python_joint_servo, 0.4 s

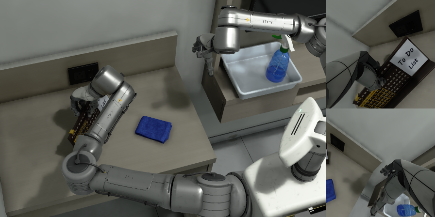R joints 98 33 -64 89 -114 92 -106, 620 58 305, 0 0 -100, 100 0 0, 104, tips 9 -10 133, 25 112 135, 7 113 135, -11 113 131. L joints 49 70 -50 104 49 -97 81, 640 482 128, -23 8 -97, -70 -70 11, 2, tips 17 -39 133, 25 -58 135, 6 -57 135, -11 -57 132. Torso joints 654. Camera -442 616 1613, 55 -22 -80, -31 -95 5
right.servo_j([1.710, 0.579, -1.119, 1.561, -1.993, 1.607, -1.845])
right.gripper.move(0.104)
right.move_thumb(0.009, -0.010, 0.133)
right.move_index(0.025, 0.112, 0.135)
right.move_middle(0.007, 0.113, 0.135)
right.move_ring(-0.011, 0.113, 0.131)
left.servo_j([0.861, 1.221, -0.878, 1.818, 0.861, -1.697, 1.407])
left.gripper.move(0.002)
left.move_thumb(0.017, -0.039, 0.133)
left.move_index(0.025, -0.058, 0.135)
left.move_middle(0.006, -0.057, 0.135)
left.move_ring(-0.011, -0.057, 0.132)
torso.move(0.654)

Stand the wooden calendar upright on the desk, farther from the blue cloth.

right.servo_j([1.708, 0.580, -1.120, 1.563, -1.993, 1.606, -1.845])
left.servo_j([0.868, 1.274, -0.895, 1.582, 0.907, -1.266, 0.858])
left.gripper.move(0.000)
left.move_thumb(0.019, -0.076, 0.114)
left.move_index(0.019, -0.033, 0.123)
left.move_middle(0.005, -0.046, 0.130)
left.move_ring(-0.011, -0.049, 0.128)
